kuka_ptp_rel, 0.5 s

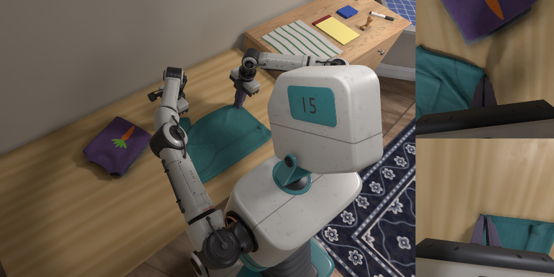R joints 108 44 -116 85 -76 78 -56, 526 -286 15, 1 0 -100, -100 -4 -1, 8. L joints 101 -7 -120 39 -59 80 -48, 594 13 15, 1 0 -100, 100 4 1, 2. Torso joints 202. Base. Camera -59 455 1027, 41 -41 -81, -60 -79 10

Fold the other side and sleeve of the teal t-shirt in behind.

R: PTP_REL {A1 0.85, A2 0.66, A3 0.19, A4 1.16, A5 -0.22, A6 0.27, A7 0.58}
R: GRIP(4.1)
L: PTP_REL {A1 2.46, A2 1.95, A3 0.69, A4 4.38, A5 0.03, A6 -0.47, A7 1.90}
L: GRIP(4.8)
